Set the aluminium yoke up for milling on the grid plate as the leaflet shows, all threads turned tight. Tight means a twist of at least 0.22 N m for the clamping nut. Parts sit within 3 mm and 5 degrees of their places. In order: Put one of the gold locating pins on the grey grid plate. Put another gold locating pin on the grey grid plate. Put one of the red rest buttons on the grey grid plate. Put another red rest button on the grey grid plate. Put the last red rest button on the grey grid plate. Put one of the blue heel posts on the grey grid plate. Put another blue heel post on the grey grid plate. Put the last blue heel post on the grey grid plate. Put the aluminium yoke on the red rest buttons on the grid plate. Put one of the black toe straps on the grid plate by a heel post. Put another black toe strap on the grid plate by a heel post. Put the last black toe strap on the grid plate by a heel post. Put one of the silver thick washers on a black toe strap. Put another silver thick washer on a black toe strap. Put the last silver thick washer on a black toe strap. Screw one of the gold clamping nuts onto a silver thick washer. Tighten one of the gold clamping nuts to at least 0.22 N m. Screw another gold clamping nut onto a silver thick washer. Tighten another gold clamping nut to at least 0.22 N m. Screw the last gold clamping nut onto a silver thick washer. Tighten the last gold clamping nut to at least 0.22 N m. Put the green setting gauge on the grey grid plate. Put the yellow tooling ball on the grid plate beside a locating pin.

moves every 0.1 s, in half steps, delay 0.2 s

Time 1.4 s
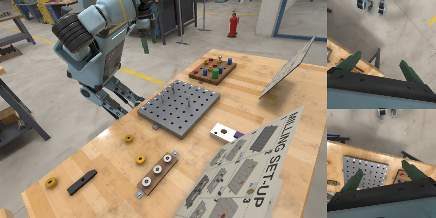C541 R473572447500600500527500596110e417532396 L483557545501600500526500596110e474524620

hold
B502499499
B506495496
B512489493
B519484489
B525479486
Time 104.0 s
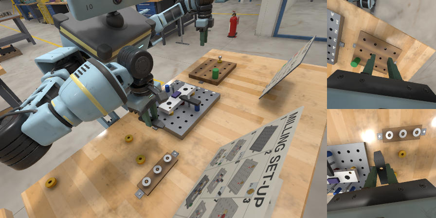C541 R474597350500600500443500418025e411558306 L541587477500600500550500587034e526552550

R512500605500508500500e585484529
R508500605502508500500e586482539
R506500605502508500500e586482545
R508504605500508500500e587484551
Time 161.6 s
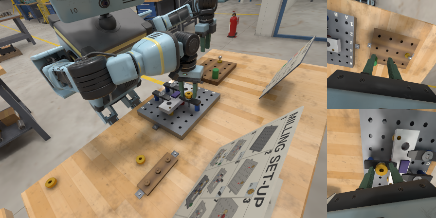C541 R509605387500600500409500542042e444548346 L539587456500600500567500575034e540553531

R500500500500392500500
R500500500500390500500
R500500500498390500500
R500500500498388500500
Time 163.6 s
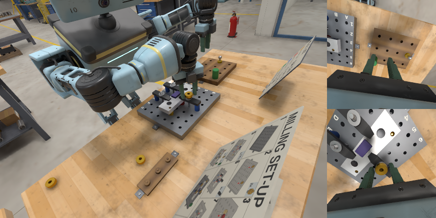C541 R509605387500600500593500537042e445557345 L539587456500600500567500575034e540553531

R500500500500390500500
R500500500500394500500
R500500500498420500500
R500500500498450500479
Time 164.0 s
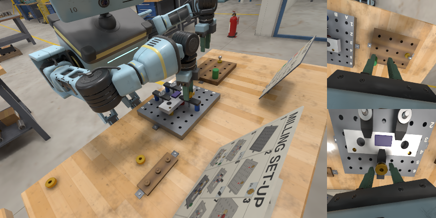C541 R509605387500600500533499594042e445558345 L539587456500600500567500575034e540553531

R500500500500478500500
R500500500500494500500
hold
R500500500500508500500
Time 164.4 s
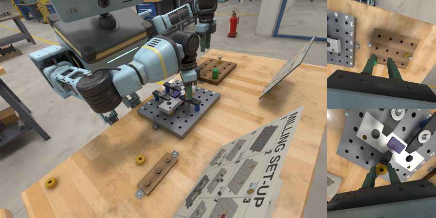C541 R509605387500600500492500600032e445558345 L539587456500600500567500575034e540553531

R500500500500548500500
R500500500500592500500
R500500500502612500500
R500500500502614500500
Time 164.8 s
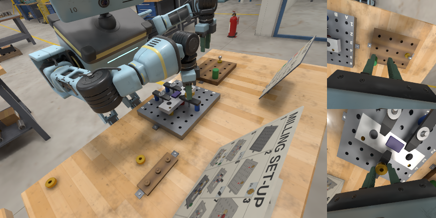C541 R509605387500600500507500600032e445558345 L539587456500600500567500575034e540553531

R500500500502614500500
R500500500502614500500e496488498
R500500500502614500500
R500500500502616500500
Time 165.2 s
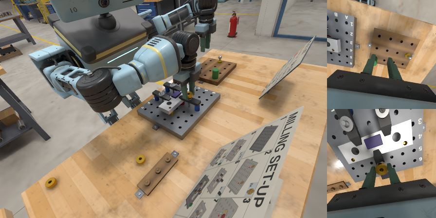C541 R509605387500600500580500560032e445557346 L539587456500600500567500575034e540553531

R500500500502614498500
R500500500502612498500
R500500500500614500500
R500500500500614500500
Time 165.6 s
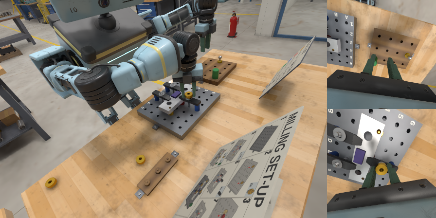C541 R509605387500600500597500478032e445555345 L539587456500600500567500575034e540553531

R500500500500614500500
R500500500500614500500
R500500500502616500500
R500500500502616500500
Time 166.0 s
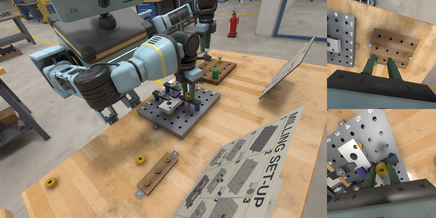C541 R509605387500600500546500411032e445554346 L539587456500600500567500575034e540553531

R500500500502614500500
R500500500502614500500
R500500500502614500500e498486500
R500500500502614498500
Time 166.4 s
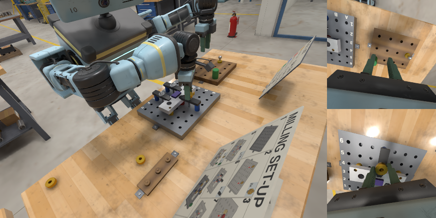C541 R509605387500600500461500408032e445553346 L539587456500600500567500575034e540553531

R500500500500614498500
R500500500502614498500
R500502500502614498500
R500502500500606500500
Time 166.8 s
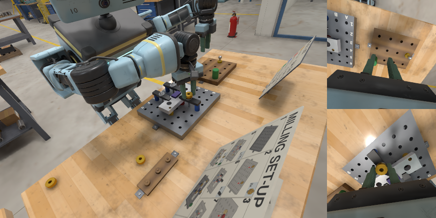C541 R509605387500600500404500471032e444550346 L539587456500600500567500575034e540553531

R500502500500566500500
R500500500500522500500
hold
hold
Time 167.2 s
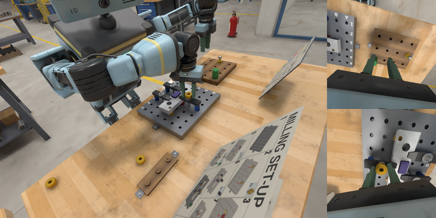C541 R509605387500600500409500541032e444549346 L539587456500600500567500575034e540553531

R500500500500500500510
hold
hold
hold
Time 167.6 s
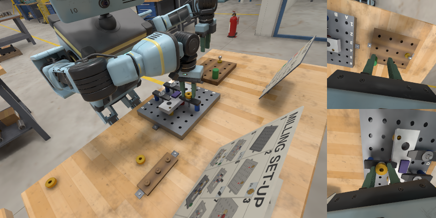C541 R509605387500600500409500542035e444549346 L539587456500600500567500575034e540553531

R500500500500492500500
R500500500500452500500
R500500500500410500500
R500500500500394500500
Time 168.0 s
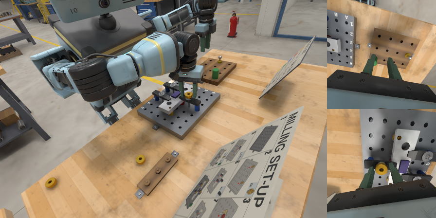C541 R509605387500600500408500540042e444549346 L539587456500600500567500575034e540553531

R500500500500390498500
R500500500500390498500
R500500500498390500500
R500500500498388500500e500502500
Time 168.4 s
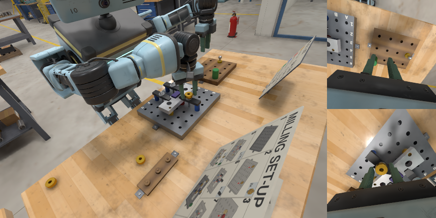C541 R509605387500600500406500466042e444551346 L539587456500600500567500575034e540553531

R500500500500388500500
R500500500500390500500
R500500500500390500500
R500500500500388500500
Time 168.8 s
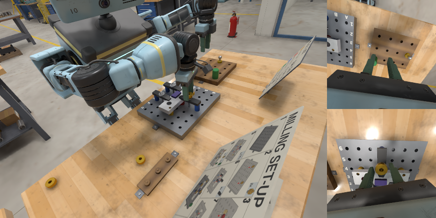C541 R509605387500600500463500407042e444553345 L539587456500600500567500575034e540553531

R500500500498388498500
R500500500498390498500
R500500500500390500500
R500500500500390502500
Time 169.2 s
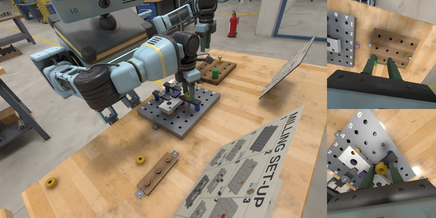C541 R509605387500600500545500411042e445555345 L539587456500600500567500575034e540553531

R500500500500388500500e500502500
R502500500500388500500
R500500500498388500500
R500500500498388500500
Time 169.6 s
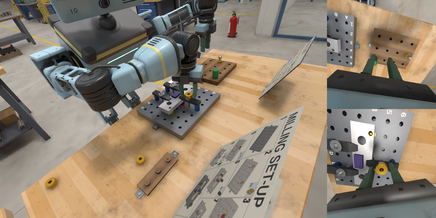C541 R509605387500600500597500475042e445556345 L539587456500600500567500575034e540553531

R500500500500388500500
R500500500500390500500
R500500500500390500500
R500500500500388500500
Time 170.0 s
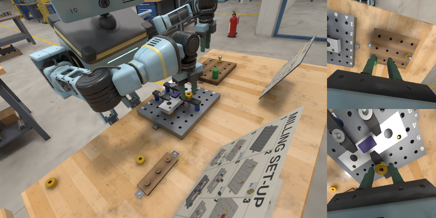C541 R509605387500600500583500556042e445557345 L539587456500600500567500575034e540553531

R500500500500394500500e500498500
R500500500498420500500
R500500500498452500479
R500500500500478500500
